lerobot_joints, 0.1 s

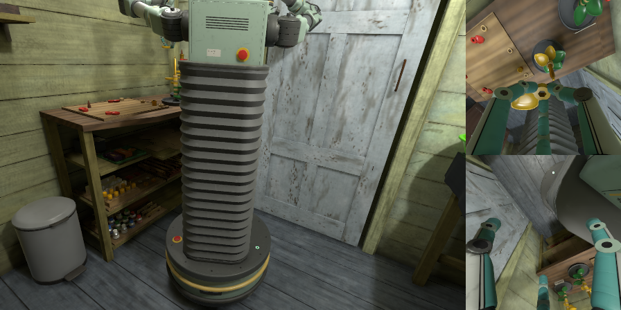R joints 103 27 -49 140 -98 138 162, 239 -138 1171, 0 0 -100, 0 100 0, 142, tips 0 -82 147, 71 41 147, -71 41 147. L joints 115 54 -98 84 -125 132 -42, 508 386 1140, -1 0 -100, 91 -41 -1, 20, tips 0 16 146, 16 -10 146, -17 -10 146. Torso joints 383. Base. Camera -997 -95 1117, 92 5 -39, 8 -100 6
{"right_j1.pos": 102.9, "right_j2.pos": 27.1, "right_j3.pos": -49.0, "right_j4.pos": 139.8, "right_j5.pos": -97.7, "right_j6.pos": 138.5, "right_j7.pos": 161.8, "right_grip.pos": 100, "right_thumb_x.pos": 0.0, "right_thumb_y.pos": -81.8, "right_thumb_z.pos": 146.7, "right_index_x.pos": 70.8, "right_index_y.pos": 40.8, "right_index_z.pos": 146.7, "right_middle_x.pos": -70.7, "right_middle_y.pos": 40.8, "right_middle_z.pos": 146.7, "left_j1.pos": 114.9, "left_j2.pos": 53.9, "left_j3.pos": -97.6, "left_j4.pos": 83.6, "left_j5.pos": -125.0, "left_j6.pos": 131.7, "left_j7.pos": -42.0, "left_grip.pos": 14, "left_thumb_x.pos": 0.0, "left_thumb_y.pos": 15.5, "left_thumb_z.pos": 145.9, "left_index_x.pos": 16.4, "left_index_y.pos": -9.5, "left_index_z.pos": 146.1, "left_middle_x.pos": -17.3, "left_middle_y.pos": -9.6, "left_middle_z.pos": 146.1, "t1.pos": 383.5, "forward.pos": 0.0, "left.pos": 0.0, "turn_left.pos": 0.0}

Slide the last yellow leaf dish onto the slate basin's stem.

{"right_j1.pos": 102.9, "right_j2.pos": 26.9, "right_j3.pos": -48.9, "right_j4.pos": 139.8, "right_j5.pos": -97.6, "right_j6.pos": 138.5, "right_j7.pos": 162.1, "right_grip.pos": 100, "right_thumb_x.pos": 0.0, "right_thumb_y.pos": -81.8, "right_thumb_z.pos": 146.7, "right_index_x.pos": 70.7, "right_index_y.pos": 40.8, "right_index_z.pos": 146.8, "right_middle_x.pos": -70.7, "right_middle_y.pos": 40.8, "right_middle_z.pos": 146.8, "left_j1.pos": 113.7, "left_j2.pos": 51.0, "left_j3.pos": -96.5, "left_j4.pos": 82.1, "left_j5.pos": -124.1, "left_j6.pos": 130.5, "left_j7.pos": -41.7, "left_grip.pos": 4, "left_thumb_x.pos": 0.0, "left_thumb_y.pos": 8.2, "left_thumb_z.pos": 142.4, "left_index_x.pos": 6.1, "left_index_y.pos": -3.8, "left_index_z.pos": 140.8, "left_middle_x.pos": -7.1, "left_middle_y.pos": -4.2, "left_middle_z.pos": 141.1, "t1.pos": 383.5, "forward.pos": 0.1, "left.pos": 0.0, "turn_left.pos": 0.0}
